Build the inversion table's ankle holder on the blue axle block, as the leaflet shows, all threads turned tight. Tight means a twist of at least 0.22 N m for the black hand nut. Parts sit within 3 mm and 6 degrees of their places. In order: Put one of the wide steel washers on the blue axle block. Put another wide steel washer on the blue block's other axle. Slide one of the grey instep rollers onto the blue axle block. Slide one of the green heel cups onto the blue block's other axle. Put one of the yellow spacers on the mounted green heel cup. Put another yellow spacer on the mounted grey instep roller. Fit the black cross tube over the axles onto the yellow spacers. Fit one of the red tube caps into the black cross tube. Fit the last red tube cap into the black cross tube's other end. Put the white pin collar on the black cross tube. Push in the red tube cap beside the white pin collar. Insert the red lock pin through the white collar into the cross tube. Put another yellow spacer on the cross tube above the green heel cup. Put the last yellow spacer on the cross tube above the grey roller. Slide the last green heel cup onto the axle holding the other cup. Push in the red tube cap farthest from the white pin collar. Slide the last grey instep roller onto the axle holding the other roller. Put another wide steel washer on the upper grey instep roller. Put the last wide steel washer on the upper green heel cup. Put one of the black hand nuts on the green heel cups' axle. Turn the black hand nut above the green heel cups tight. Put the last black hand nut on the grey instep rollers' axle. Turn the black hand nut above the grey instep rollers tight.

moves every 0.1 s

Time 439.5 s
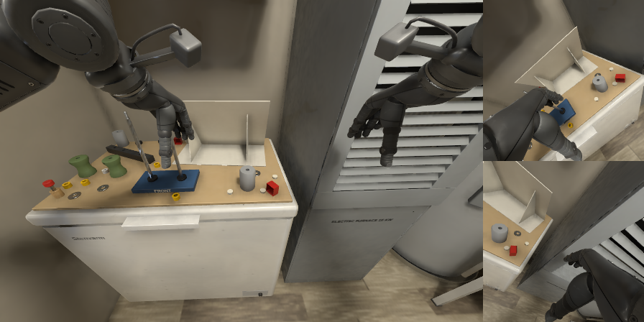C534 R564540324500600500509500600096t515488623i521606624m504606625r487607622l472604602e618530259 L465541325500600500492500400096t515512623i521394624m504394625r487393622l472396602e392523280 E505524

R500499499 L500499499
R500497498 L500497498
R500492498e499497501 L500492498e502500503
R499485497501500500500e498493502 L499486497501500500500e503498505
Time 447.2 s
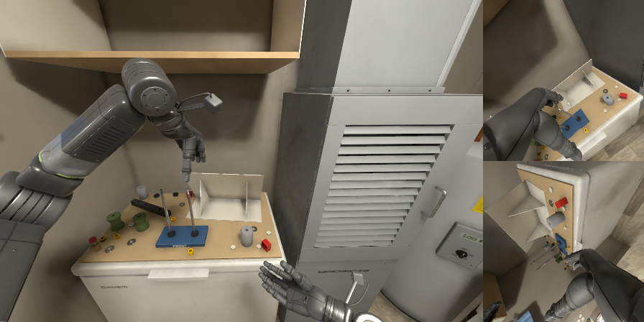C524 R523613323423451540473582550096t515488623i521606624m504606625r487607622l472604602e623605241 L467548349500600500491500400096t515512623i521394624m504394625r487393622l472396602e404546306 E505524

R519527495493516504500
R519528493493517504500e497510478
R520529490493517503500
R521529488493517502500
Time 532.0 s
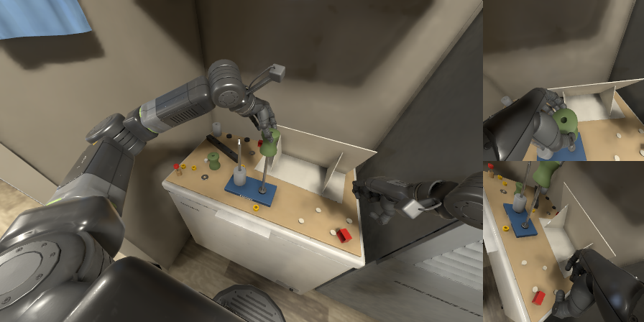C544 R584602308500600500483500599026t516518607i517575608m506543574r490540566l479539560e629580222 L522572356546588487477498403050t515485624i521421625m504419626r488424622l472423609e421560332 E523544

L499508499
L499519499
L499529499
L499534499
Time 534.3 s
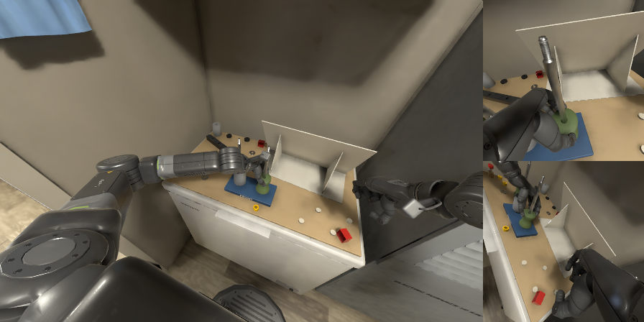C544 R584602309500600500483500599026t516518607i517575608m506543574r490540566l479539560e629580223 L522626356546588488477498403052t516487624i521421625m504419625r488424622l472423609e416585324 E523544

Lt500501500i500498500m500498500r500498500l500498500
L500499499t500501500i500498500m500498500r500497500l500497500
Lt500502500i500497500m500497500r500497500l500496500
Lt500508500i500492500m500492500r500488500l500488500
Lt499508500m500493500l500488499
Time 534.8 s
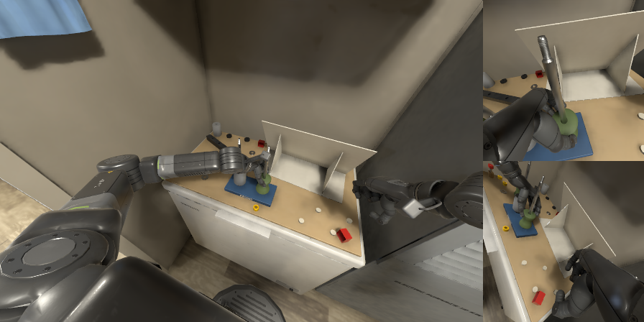C544 R585602309500600500483500599026t516518607i517575608m506543574r490540566l479539560e629580223 L522626356546588487477498403057t516489624i521417626m504416625r488421622l472419609e416585324 E523544

Lm500496500l501492499
Lt499502500
hold
hold
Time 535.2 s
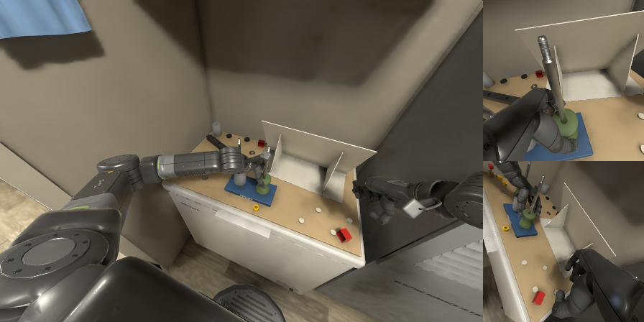C544 R585602309500600500483500599026t516518607i517575608m506543574r490540566l479539560e629580223 L522626356546588487477498403070t515496624i521411625m504410625r488411622l473409608e416585324 E523544

L499494499e499494502
L499484499
L499471500
L500460499
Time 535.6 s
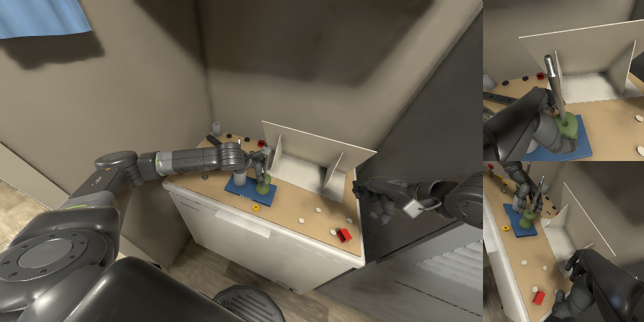C544 R585602309500600500483500599026t516518607i517575608m506543574r490540566l479539560e629580223 L522621356546588487477498403070t515496625i521411625m504410625r488411622l473408608e416581325 E523544

L500451499
L500447499
L499447499e503475509
L499450499
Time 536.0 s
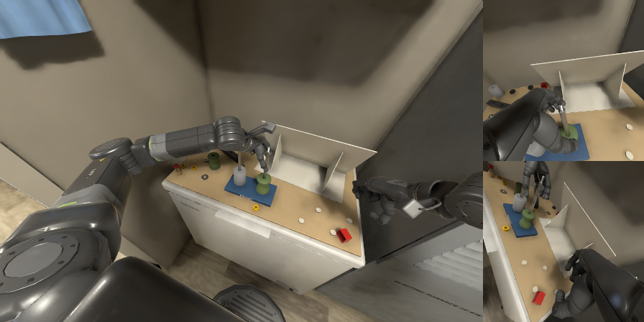C544 R585602309500600500483500599026t516518607i517575608m506543574r490540566l479539560e629580223 L522599356546588487477498403070t515496625i521411625m504410625r488411622l473408608e417573328 E523544

L499459499
L500469499
L500482499
L499491499
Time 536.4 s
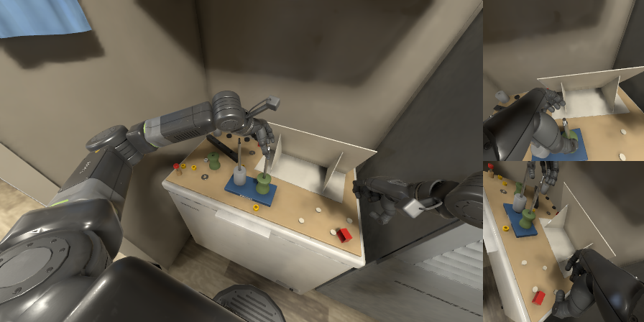C544 R585601309500600500483500599026t516518607i517575608m506543574r490540566l479539560e629580223 L522587356546588487477498403070t515496625i521411625m504410625r488411622l473408608e418567330 E523544

L499497499
hold
hold
Li499499500m500501500
Lt500504500i498495500m500513497r500506499l500502501
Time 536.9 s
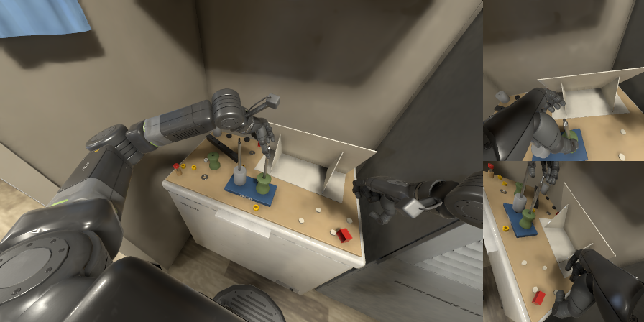C544 R585601309500600500483500599026t516518607i517575608m506543574r490540566l479539560e629580223 L522586356546588487477498403070t515496625i521411625m504410625r488411622l473408608e418566330 E523544

Lt500510500i496489500m501534481r500529490l502519503
Lt500514499i495486499m502540463r501546467l506545490
Lt500512498i496489498m502530459r502539452l507550464
Lm501513472r502517459l504529451
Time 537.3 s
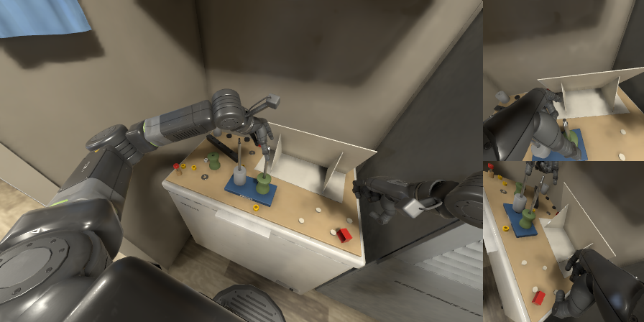C544 R584601309500600500483500599026t516518607i517575608m506543574r490540566l479539560e629580223 L522586356546588487477498403070t515510624i516396624m505453590r489457590l478455597e418566330 E523544

Lr501503477l500507465
Lm500501494l499498485
Lm500500496r500500498l500499496
L495499499500498500500t500489502i499505502r500500499l501499497
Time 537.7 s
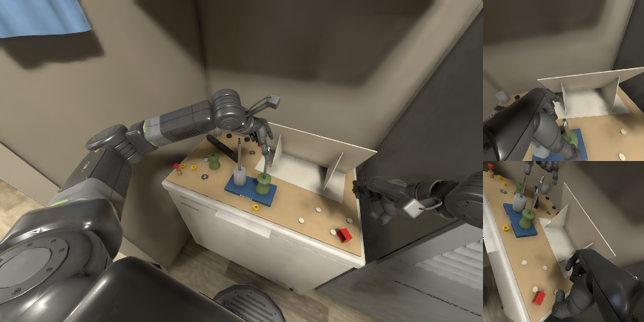C544 R584601309500600500483500599026t516518607i517575608m506543574r490540566l479539560e629580223 L522586356546588487477498403072t515512623i515394624m506457575r490459567l478461561e418566330 E523544

L488499498500495500500t500484501i499511502
L482500497501492499500t500484498i500511502
L479503496501489499500t500488492i500512498
L479508495500488500500t501488484i500510492
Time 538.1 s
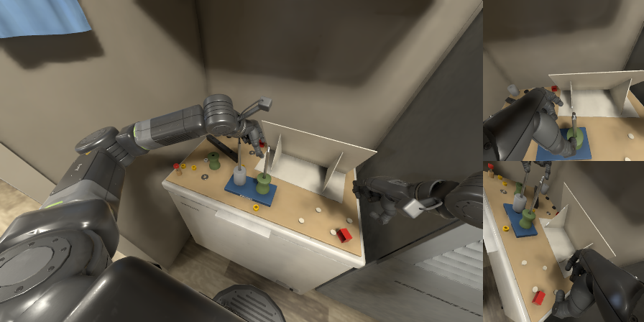C544 R584601309500600500483500599026t516518607i517575608m506543574r490540566l479539560e629580223 L515587355548588494490499401043t515492619i515410625m506457575r490459566l479461559e414567328 E523544

L482513494500487500500t501491485i500511487
L487520492500487500500t501490490i501511485
L492526491500487500500t500496496i502510489e498511497
L497530489500488500500t500496499i501508495e504514499
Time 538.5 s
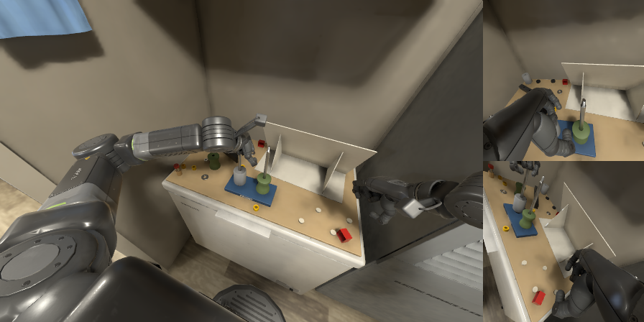C544 R585602309500600500483500599026t516518607i517575608m506543574r490540566l479539560e629580223 L510596353548588503509499400026t516481606i516425608m506457575r490459566l479461559e411570326 E523544

L500533488501488500500t500496500i500502499e509516501
L502536487501488500500t500499500i500501500
L504535487500489499500t500497499i500504498m500500498r500500498l500500499
L504535487500489499500t500499500i500502500m501500500r500501500l500501500
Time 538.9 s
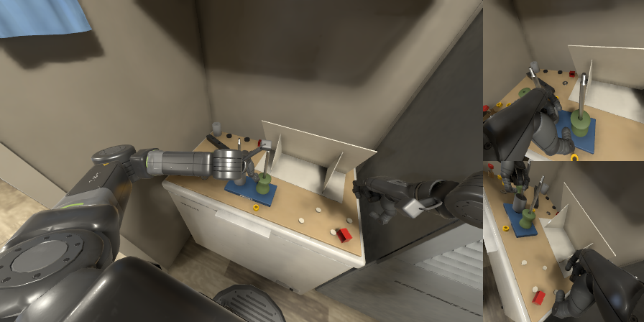C544 R585601309500600500483500599026t516518607i517575608m506543574r490540566l479539560e629580223 L511609349548587511523499403022t516479606i517428607m506457574r490459566l479461559e416578326 E523544

L503536487500489500500t500498499i500504499m500500499r500500499
L503536487500489500500t501500500i500499501m500500501r500500501l500500501
L504535488501489500500e519524496
L504536488501489500500e520523495
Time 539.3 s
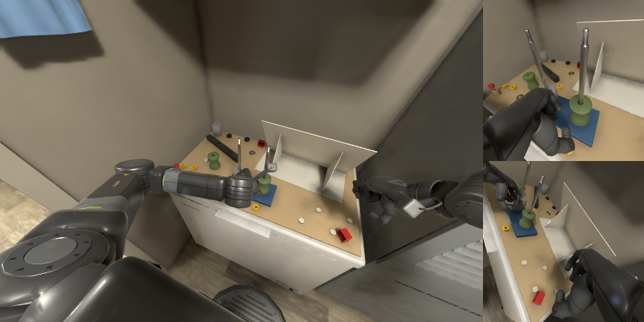C544 R585601309500600500483500599026t516518607i517575608m506543574r490540566l479539560e629580223 L513627343546587520540500409020t517478606i517429608m506457574r490460566l479461560e423589325 E523544

L503536487501489500500e520524493
L503536487500489500500e519525490
L503535488500489500500e519525489
L503531489500490500500e517522489
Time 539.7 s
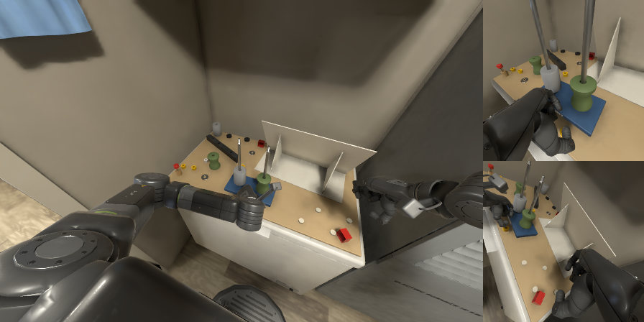C544 R584601309500600500483500599026t516518607i517575608m506543574r490540566l479539560e629580223 L514642339542587527555500416020t517478606i517428608m506457574r490460566l479461560e431600321 E523544

L502525491500492500500e514517491
L501516494500495500500
L500507497500498500500
hold
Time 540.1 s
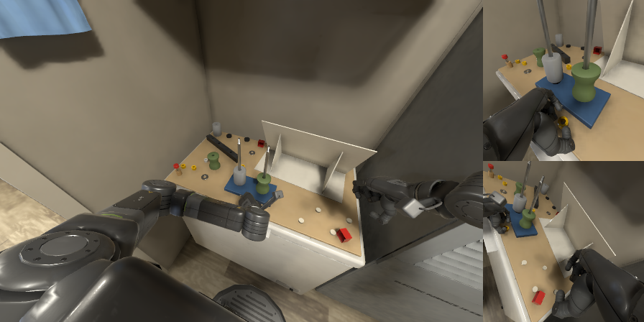C544 R584601309500600500483500599026t516518607i517575608m506543574r490540566l479539560e629580223 L515648337540587530560500420020t517478606i517428608m506457574r490460566l479461560e435605318 E523544

hold
L497505501
L496511502
L497514501
L498512500
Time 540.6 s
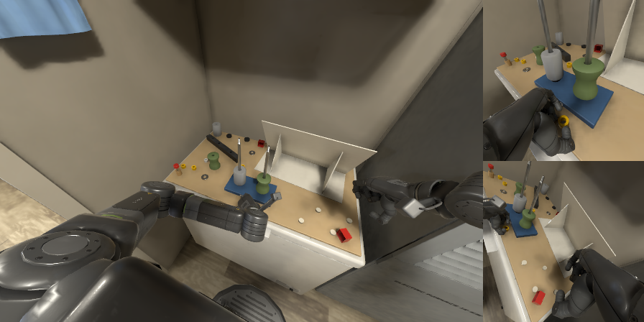C544 R584601309500600500483500599026t516518607i517575608m506543574r490540566l479539560e629580223 L514652337540587530560500420020t517478606i517428608m506457574r490460566l479461560e434606317 E523544

L499507499
hold
hold
Lt500498500i500503500
Lt500496500i500505500
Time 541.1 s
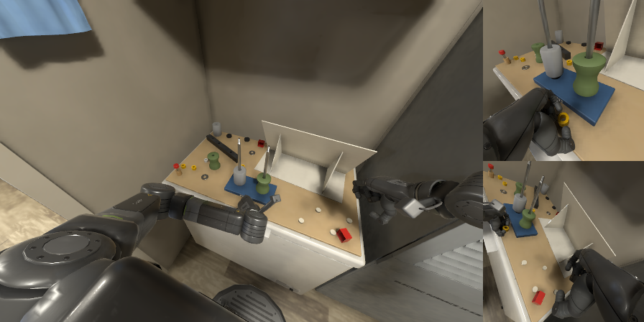C544 R584601309500600500483500599026t516518607i517575608m506543574r490540566l479539560e629580223 L514654337540587530560500420019t517477606i517430608m506457574r490460566l479461560e434607316 E523544

hold
Lt500497500i501505500
Lt500498500i501505500
Lt500498500i500505500
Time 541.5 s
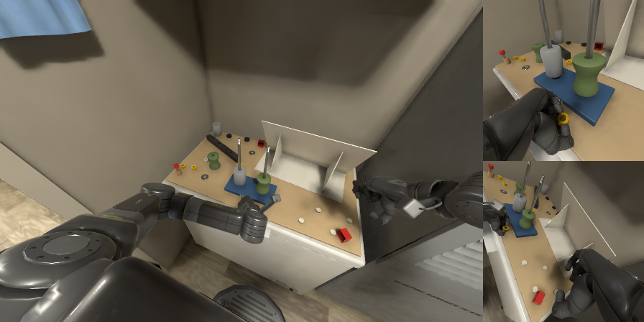C544 R584601309500600500483500599026t516518607i517575608m506543574r490540566l479539560e629580223 L514654337540587530560500420012t517473606i518436608m506457574r490460566l479461560e434607316 E523544

Lt500498500i500505500
Lt500501500i500501500
Lt500498499i501503498m500500499r500500499l500500499
Lt500494497i501506496m500500497r500500497l501500497
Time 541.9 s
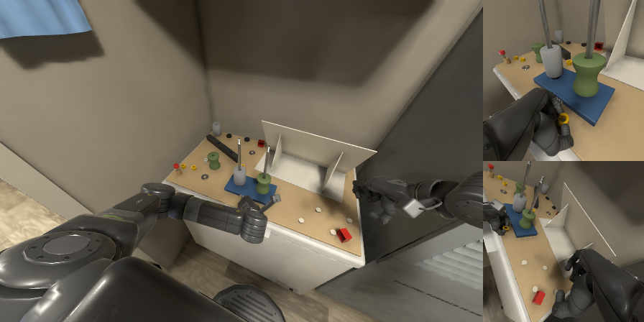C544 R584601309500600500483500599026t516518607i517575608m506543574r490540566l479539560e629580223 L514654337540587530560500420010t517472606i518438607m506457574r490460566l478461559e434607316 E523544

Lt501491497i502508496
Li501508496m500500497r500500497l501499497
Lt501491497i502510496m500500497r500500497l501500497
Lm500500497r500500497l500500498
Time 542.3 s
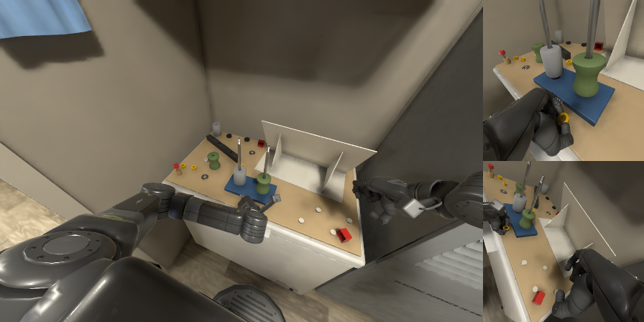C544 R584601309500600500483500599026t516518607i517575608m506543574r490540566l479539560e629580223 L514654337540587530560500420009t518471607i518438608m506457570r490460562l479460555e434607316 E523544

Lm500500497r500500497l500500498
L499498500
L500493500m500500497r500499497l500499498
L500486501
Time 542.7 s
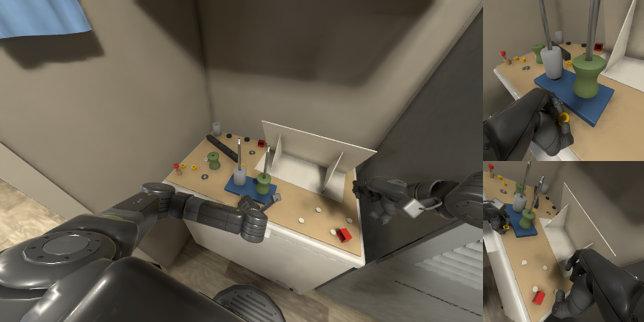C544 R584601309500600500483500599026t516518607i517575608m506543574r490540566l479539560e629580223 L514652337540587530560500420008t518470607i519438608m506457566r490459558l479460553e434606317 E523544

L499476502500502500500t499492496m500500497r500499498l500499498e498489508
L499466503500506500500e493482512
L499457506500510500500m500499498r499499499e488476515
L499451508500514500500e483472515
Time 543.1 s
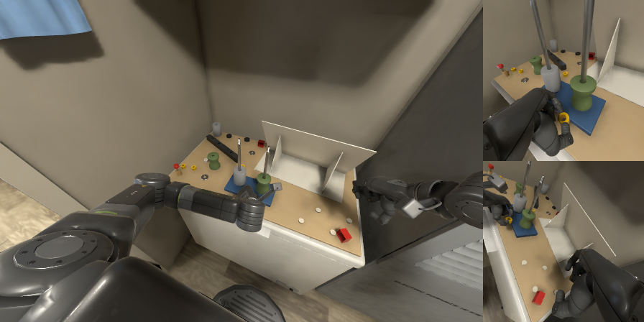C544 R584602309500600500483500599026t516518607i517575608m506543574r490540566l479539560e629580223 L514637339543587525551500414009t518470607i519437608m506456564r490458557l478459552e431600321 E523544

L499447510500516500500e481469514
L499447510500516500500m500499499r500499499l500499499e481468512
L499448509500516499500e480466510
L499447509500516499500e480465508
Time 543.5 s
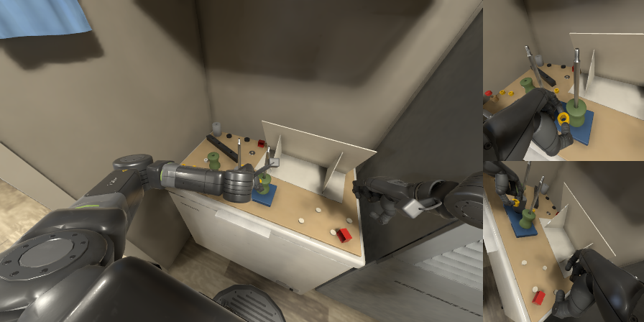C544 R584602309500600500483500599026t516518607i517575608m506543574r490540566l479539560e629580223 L514616343548587515530500404009t518470607i519437608m506455563r490458556l478458551e423586326 E523544

L500447510500516500500e482466507
L500447510500516500500
L500448511500516500500
L501450514500516500500
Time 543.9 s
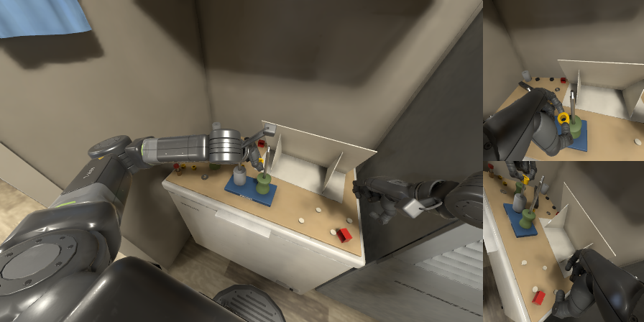C544 R585601309500600500483500599026t516518607i517575608m506543574r490540566l479539560e629580223 L515594347550587503507500400009t518470607i519437608m506455562r490458556l478458551e417573328 E523544

L506458521500513499500
L509469527500509499500
L510482526500505500500e507490505
L508493519
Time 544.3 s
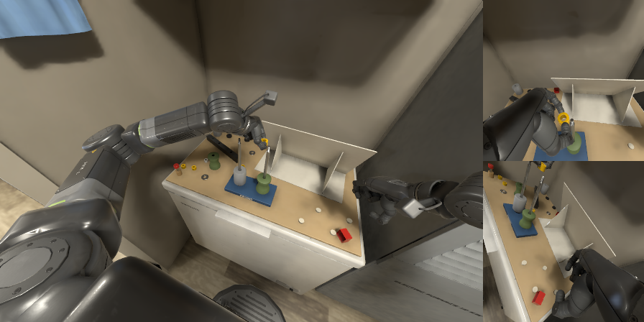C544 R585602309500600500483500599026t516518607i517575608m506543574r490540566l479539560e629580223 L518583357550587497495500400009t518470607i519437608m506455562r490458556l478458551e417566330 E523544

L504498510
hold
L499499499
hold
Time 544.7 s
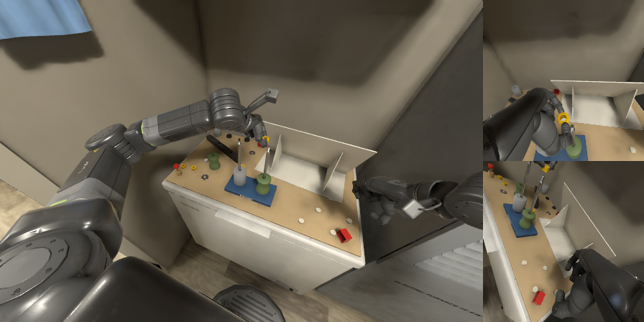C544 R584602309500600500483500599026t516518607i517575608m506543574r490540566l479539560e629580223 L519583359550587497495500400009t518470607i519437608m506455562r490458556l478458551e418566330 E523544

hold
hold
hold
L500499499
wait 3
L500499498
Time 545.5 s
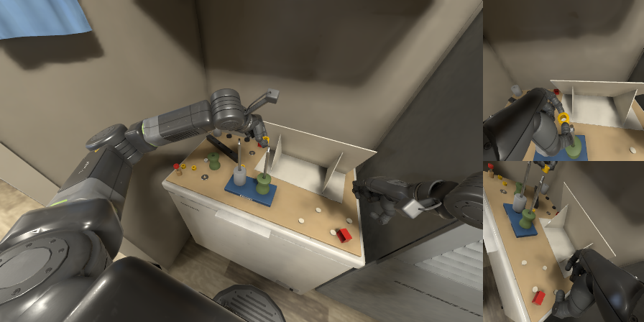C544 R585602309500600500483500599026t516518607i517575608m506543574r490540566l479539560e629580223 L519583359550587497495500400009t518470607i519437608m506455562r490458556l478458551e419566330 E523544

L502500497
L503500495
L503500495
L503500495
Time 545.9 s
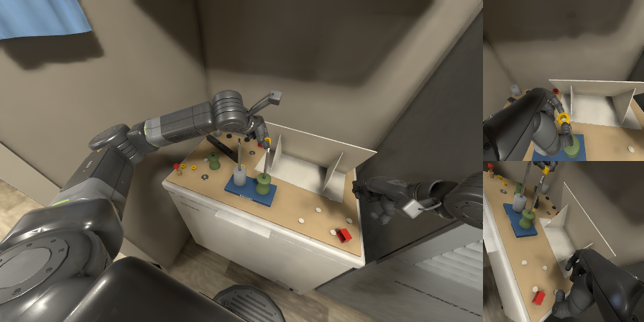C544 R584602309500600500483500599026t516518607i517575608m506543574r490540566l479539560e629580223 L521583358550587498495500400009t518470607i519437608m506455562r490458556l478458551e420566331 E523544

L504500496
L504500495
L503500495
L502501496
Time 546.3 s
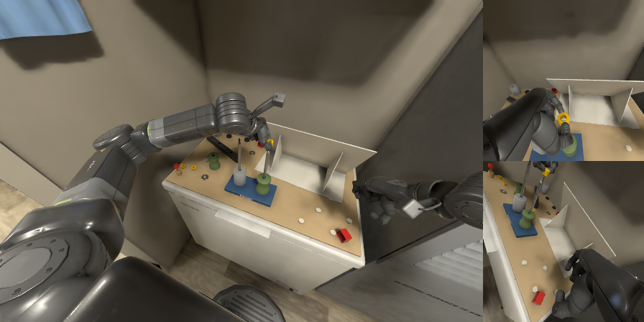C544 R584602309500600500483500599026t516518607i517575608m506543574r490540566l479539560e629580223 L523584356550587498495500400009t518470607i519437608m506455562r490458556l478458551e421567331 E523544

L501502498
L500503499
L499504499
L499505499
